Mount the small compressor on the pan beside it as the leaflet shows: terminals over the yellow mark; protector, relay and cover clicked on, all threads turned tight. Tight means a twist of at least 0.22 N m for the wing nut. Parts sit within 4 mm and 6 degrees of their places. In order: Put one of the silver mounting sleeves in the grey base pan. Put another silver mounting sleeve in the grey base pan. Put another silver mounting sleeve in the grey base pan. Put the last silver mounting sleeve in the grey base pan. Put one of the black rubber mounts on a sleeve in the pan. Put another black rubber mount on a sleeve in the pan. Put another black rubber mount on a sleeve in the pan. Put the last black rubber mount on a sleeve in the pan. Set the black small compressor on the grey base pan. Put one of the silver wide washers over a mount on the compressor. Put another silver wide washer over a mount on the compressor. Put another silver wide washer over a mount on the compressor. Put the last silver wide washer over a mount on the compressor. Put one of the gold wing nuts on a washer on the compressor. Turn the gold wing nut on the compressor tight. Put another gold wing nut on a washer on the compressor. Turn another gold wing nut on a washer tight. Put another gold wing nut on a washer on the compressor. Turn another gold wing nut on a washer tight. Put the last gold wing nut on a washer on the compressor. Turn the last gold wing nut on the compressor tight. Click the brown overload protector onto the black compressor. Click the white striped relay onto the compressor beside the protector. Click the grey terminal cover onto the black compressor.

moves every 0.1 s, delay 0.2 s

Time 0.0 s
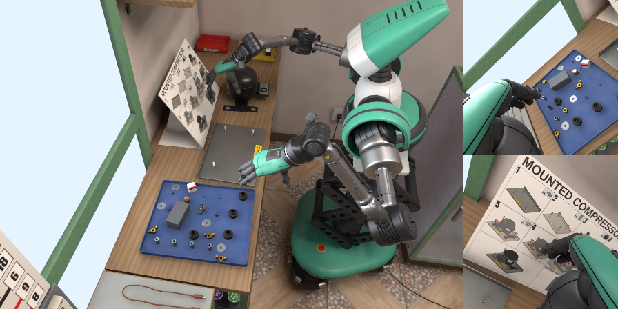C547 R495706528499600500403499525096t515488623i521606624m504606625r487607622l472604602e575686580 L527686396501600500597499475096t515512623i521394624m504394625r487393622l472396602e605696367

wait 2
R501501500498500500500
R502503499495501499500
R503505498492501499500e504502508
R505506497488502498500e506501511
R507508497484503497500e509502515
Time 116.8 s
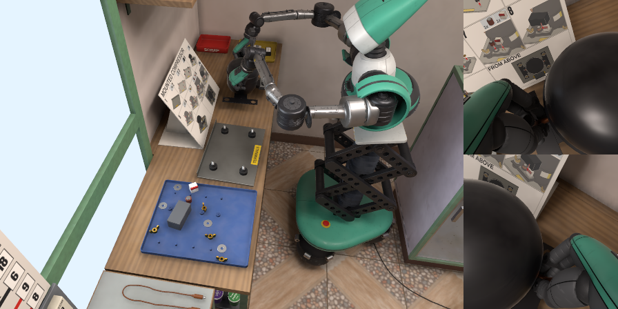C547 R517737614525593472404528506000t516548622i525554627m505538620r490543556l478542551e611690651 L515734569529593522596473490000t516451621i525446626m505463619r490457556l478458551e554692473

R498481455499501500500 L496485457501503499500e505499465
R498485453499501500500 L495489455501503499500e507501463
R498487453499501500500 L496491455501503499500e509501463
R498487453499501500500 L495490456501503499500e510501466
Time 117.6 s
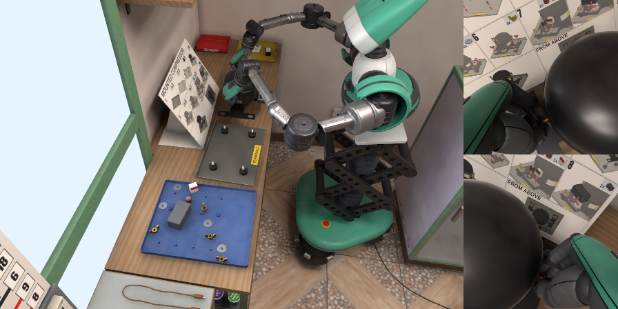C547 R514732581527592471406531512000t516548622i525554627m505538619r490543556l478542551e597688642 L510729536533592521594469485000t516451621i525446626m505463619r490457556l478458551e558692449

R498488454499501500500 L496492456501503499500e515500472
R498488454498502500500e478495475 L496491456501503499500e515499474
R499487454498502500500e479494474 L496490456501504499500e515499477
R499487455498502500500e480494472 L496490456e515499479
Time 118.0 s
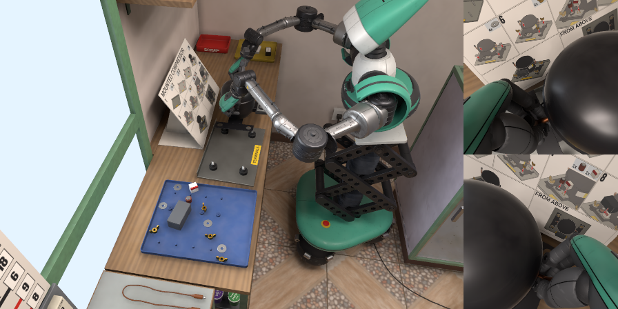C547 R513732566528591471407533514000t516548622i525555627m505538619r490543556l478542551e588687634 L508730521536591520593467483000t516451621i525446626m505463619r490457556l478458551e564692438

R499488455498501500500e480495470 L496490457501503499500e515499480
R499489455498501500500e481496469 L496491457501503499500e514498482
R499489455499501500500e482497467 L496492457501503499500e514499484
R499488455499502500500e484496466 L496491457500503499500e514498486
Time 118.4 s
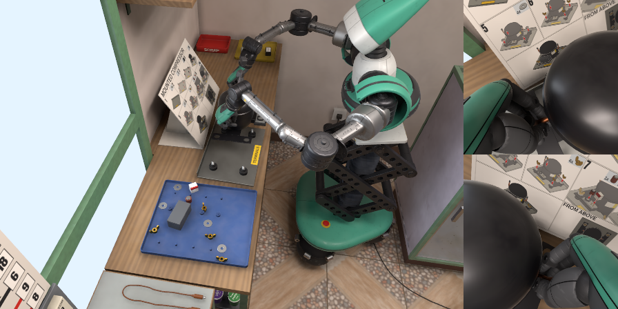C547 R512732548529591469408535517000t516548622i525555627m505538619r490543556l478542551e579686623 L505730504538590518592465480000t516451621i525446626m505463619r490457556l478458551e570692429

R499488456498502500500e486496464 L497491457500503499500e512498487
R500489459498501500500e488496466 L498491460501503499500e510498490
R500489464498501500500e491497469 L498491465501503500500e509499491
R501488474e495497478 L499490476e506498494
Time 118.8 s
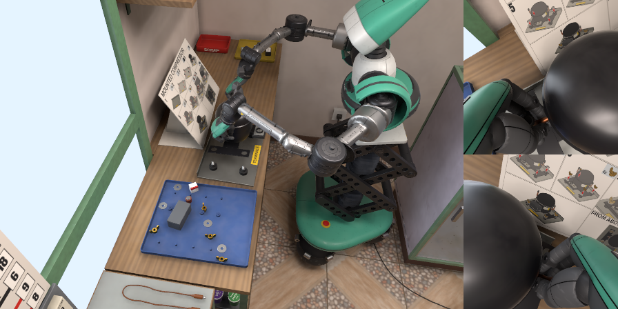C547 R510733528530590468410537521000t516548622i525555627m505538619r490543556l478542551e573685609 L502731484542589517590463477000t516451621i525445626m505463619r490457556l478458551e574692424

Re498498489 L502489488e503498497
R503490496 Le500499500
hold
hold
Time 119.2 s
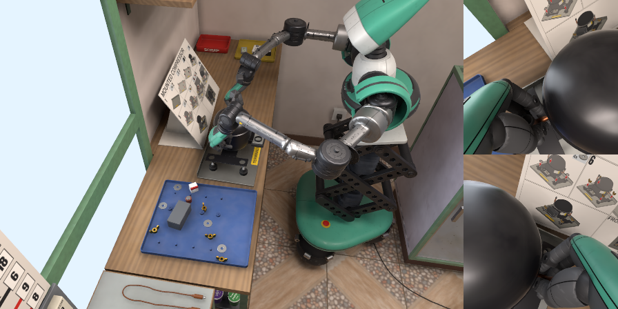C547 R510732519530590468410538522000t516549622i525555627m505538619r490543556l478542551e570685599 L501731475542589516589462475000t516449621i526443627m505463618r490457556l478458551e577692421

R501495500498498500500 L505496501501500499500
R501501498498497499500 L506502499501498498500
R501505497498497499500e499506496 L506507498
R502504498498497500500e500505499 L504506500
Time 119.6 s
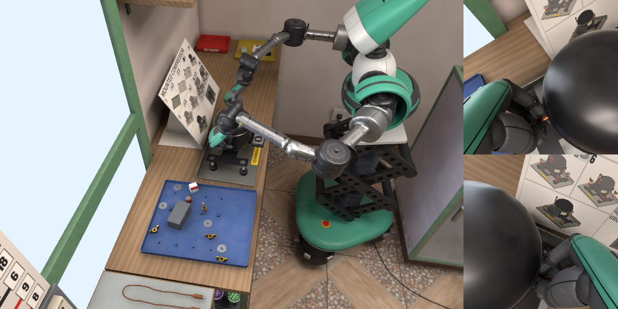C547 R510734519531589467410538521000t516549622i525555627m505538619r490543556l478542551e570685599 L501732475543589516589461476000t516449621i526443627m505463618r490457556l478458551e577692421

R503503500e500504501 L504504502
R504504501e500505502 L504504503
R503509502e500507502 L504506504
R502512503t504531480m499495497e500508501 L501507504
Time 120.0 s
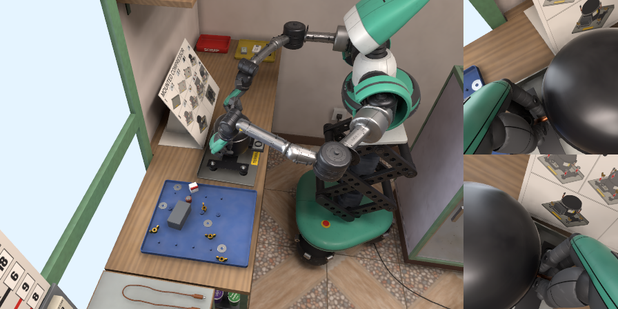C547 R509738518531589468410539519000t517549622i525555627m505537618r490543556l478542551e570688598 L502737474544588517589460478000t516449621i526444627m505463618r490457556l478458551e578694421

R501511504m500497498e500507501 L501503506500501500500
Rm500499499e500507501
Rm499497498
hold
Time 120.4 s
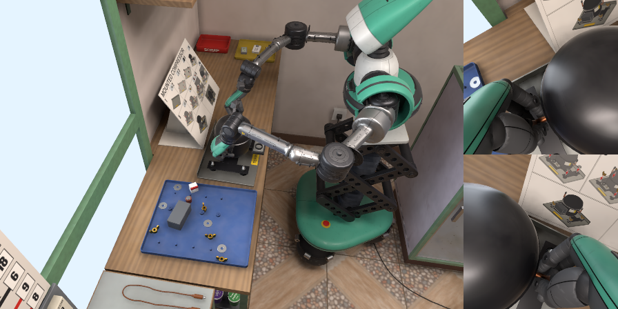C547 R510740517529590467409536519000t517550621i525555627m505534617r490543556l478542551e570689598 L502740473543589518590461478000t516449620i526445626m505463618r490457556l478458551e579695420

Rt504528482
R500512503t502515492i496487495m500498499 L502507507t502485492i496512495m500502498
Rt499500500i500499500m500501500 Lt500500501i500501500m500501500
Rt500499500i500502500 Lt500501500i500498500m500499500
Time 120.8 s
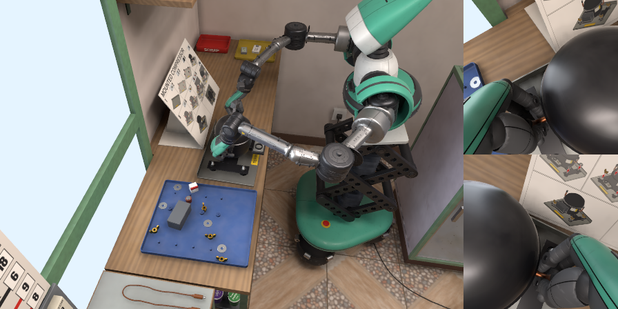C547 R510740517530590467409537518000t517551621i526554627m504534617r490543556l478542551e570689599 L502740473543589518590461478000t516450621i525445626m505464618r490457556l478458551e579695420

Rt500499500i500502500m500503500 Lt500501500m500498501
Rt500500499i500503500m501503501 Lt500501499i501496500m500497500
Rt499499499i500505500m501504501 Lt500502500i501495501m501496501
Rt498488501i499507498m502516505r500500503l500498502 L502505505t499513502i501489501m502481505r500502504l501502502
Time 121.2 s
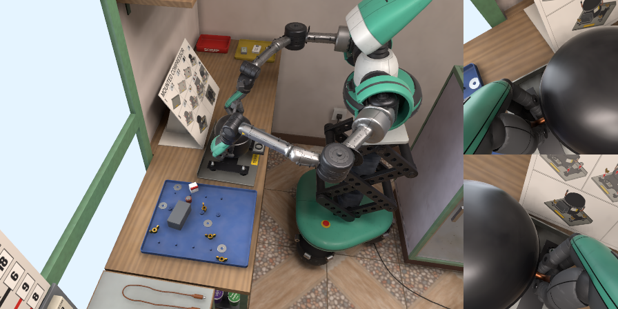C547 R510741517530589466409537518000t517547621i526556627m504535616r490543556l478542551e570690598 L502740474542589518590462478000t516452621i524446625m505463618r490457556l478458551e579695420

R502510503501500497500t498477503i499514497m501527508r500499504l501498503 Lt499526503i502482500m501476506r500501503l500501502
Rt497466503i499517496m501530508r500498507l501498506 Lt499538503i501476500m502464507r500502507l501502506
Rt497466501i499514499m500522505 Lt498527502i500472500m500476505r500500504l500500504
Rt499474499i499507501m500515502r500500504 Lt500508500i499478499m499486502r500500504l500501502
